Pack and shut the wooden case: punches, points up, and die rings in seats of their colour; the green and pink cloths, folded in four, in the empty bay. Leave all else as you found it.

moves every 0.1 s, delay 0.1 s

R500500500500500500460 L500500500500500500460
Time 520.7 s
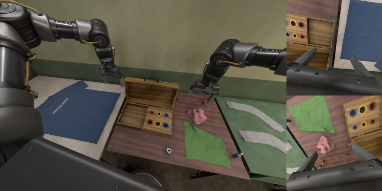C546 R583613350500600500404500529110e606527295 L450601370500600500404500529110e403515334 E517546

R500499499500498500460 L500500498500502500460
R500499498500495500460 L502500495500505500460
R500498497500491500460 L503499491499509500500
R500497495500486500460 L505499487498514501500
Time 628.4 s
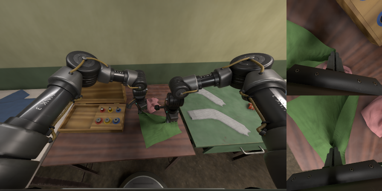C545 R538647334500600501485499599003e590547326 L492646352500600501449499586002e443546329 E500545

R492524492500501500500
R491525493501501500500
R494522495
R497517497501501501511
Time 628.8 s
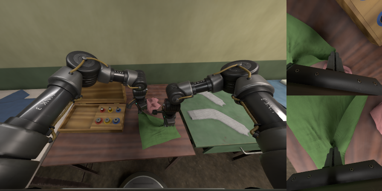C545 R535656331500600501487499599003e586555327 L492646352500600501449499586002e443546329 E500545

R500509496500500501500
R501504494500500500521
R501502493e500500500
R501502494500500500513e500499500
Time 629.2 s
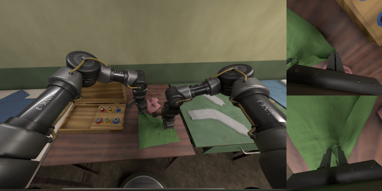C545 R535659329500600502487498599024e586557328 L492646352500600501449499586002e443547329 E500545

R501502494e500499500
R501502494500500500508
R501502494
R501502495
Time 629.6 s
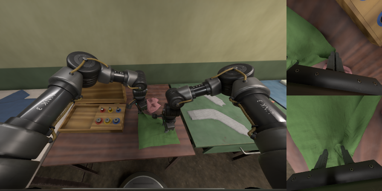C545 R535659327500600502487498599041e586556327 L492646352500600501449499586002e443547329 E500545

R501502496
hold
R501502499
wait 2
R501502498499500500507
R501502497499500500512
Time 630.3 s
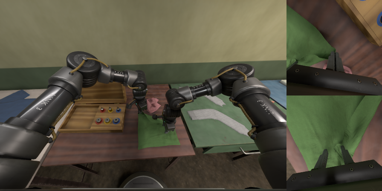C545 R535659326499600501487499599041e587557327 L492646352500600501449499586002e443547329 E500545

R501502496
R501502496
R501501498497500499500
R501500499494500499490
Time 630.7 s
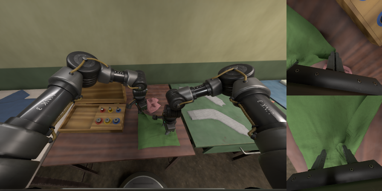C545 R535659325499600501487499599053e587557327 L492646352500600501449499586002e443547329 E500545

R500500503494500499490
R500500506497500499474
R500501508
R499501508499500500477
